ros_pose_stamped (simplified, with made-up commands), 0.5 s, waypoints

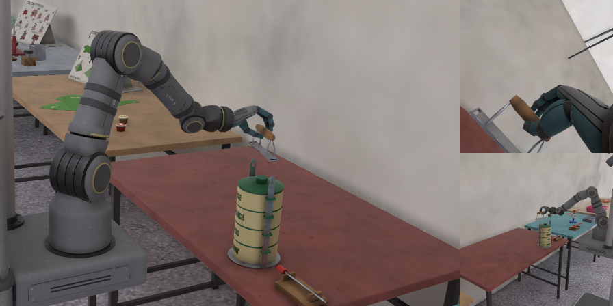R 604 111 1106, 73 -14 -67, 66 -12 74, 16, tips 13 24 104, 18 53 105, 3 53 105. Base. Camera -413 -1247 1589, 53 79 -31, 84 -54 8
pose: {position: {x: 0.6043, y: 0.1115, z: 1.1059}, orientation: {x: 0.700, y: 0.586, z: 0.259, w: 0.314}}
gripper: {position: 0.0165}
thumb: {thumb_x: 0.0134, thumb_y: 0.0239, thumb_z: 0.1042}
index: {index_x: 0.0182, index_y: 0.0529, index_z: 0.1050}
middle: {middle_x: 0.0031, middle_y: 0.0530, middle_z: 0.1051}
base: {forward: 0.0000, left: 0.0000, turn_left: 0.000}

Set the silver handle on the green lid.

pose: {position: {x: 0.5793, y: 0.0723, z: 1.0916}, orientation: {x: 0.715, y: 0.568, z: 0.251, w: 0.321}}
gripper: {position: 0.0016}
thumb: {thumb_x: 0.0158, thumb_y: 0.0420, thumb_z: 0.0981}
index: {index_x: 0.0174, index_y: 0.0414, index_z: 0.1011}
middle: {middle_x: 0.0034, middle_y: 0.0468, middle_z: 0.1029}
base: {forward: 0.0000, left: 0.0001, turn_left: 0.000}
